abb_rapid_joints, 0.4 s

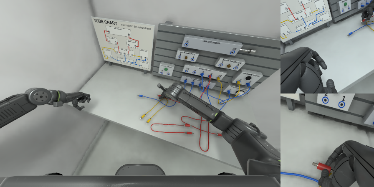R joints 39 36 -57 95 27 -67 95, 563 -139 26, 6 44 -89, 82 -54 -21, 2, tips 15 28 90, 15 48 92, 5 38 53, -8 34 48, -18 35 43. L joints 18 80 -35 112 97 -40 0, 436 291 121, -15 -34 -93, -92 40 0, 14, tips 14 -21 90, 14 -59 91, 5 -37 62, -8 -34 56, -18 -33 51. Torso joints 709. Base. Head 0 52. Camera 129 1 612, 62 0 -78, 0 -100 0
T_ROB_R: MoveAbsJ [39.1,36.1,-57.2,95.0,27.4,-67.4,94.8], vmax, fine, tool0;
T_ROB_R: g_MoveTo 2.4;
T_ROB_R: Set_thumb [14.9,27.9,90.3];
T_ROB_R: Set_index [15.3,48.2,91.7];
T_ROB_R: Set_middle [5.4,37.5,53.1];
T_ROB_R: Set_ring [-8.1,34.4,47.6];
T_ROB_R: Set_little [-18.3,35.1,43.4];
T_ROB_L: MoveAbsJ [17.5,80.0,-35.0,112.2,97.1,-40.1,-0.4], vmax, fine, tool0;
T_ROB_L: g_MoveTo 14.3;
T_ROB_L: Set_thumb [13.8,-20.8,90.2];
T_ROB_L: Set_index [14.2,-58.7,91.2];
T_ROB_L: Set_middle [5.4,-36.7,62.2];
T_ROB_L: Set_ring [-8.3,-33.8,55.6];
T_ROB_L: Set_little [-18.1,-32.9,50.7];
Set_torso [708.7];
Set_base [0.0,0.0,0.0];
Set_head [-0.1,51.6];

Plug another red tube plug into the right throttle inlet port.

T_ROB_R: MoveAbsJ [36.1,41.8,-47.7,107.8,32.9,-72.9,107.0], vmax, fine, tool0;
T_ROB_R: g_MoveTo 0.0;
T_ROB_R: Set_thumb [15.0,34.7,87.1];
T_ROB_R: Set_index [16.5,41.2,88.2];
T_ROB_R: Set_middle [5.4,37.6,52.9];
T_ROB_R: Set_ring [-8.1,35.4,46.6];
T_ROB_R: Set_little [-18.3,35.1,42.4];
T_ROB_L: MoveAbsJ [17.5,80.1,-35.0,112.3,97.1,-40.0,-0.4], vmax, fine, tool0;
T_ROB_L: g_MoveTo 14.4;
T_ROB_L: Set_thumb [13.8,-20.7,90.1];
T_ROB_L: Set_middle [5.4,-36.6,61.9];
T_ROB_L: Set_ring [-8.3,-33.7,55.7];
T_ROB_L: Set_little [-17.9,-32.9,50.5];
Set_base [0.2,-0.1,0.0];
Set_head [-0.1,51.4];
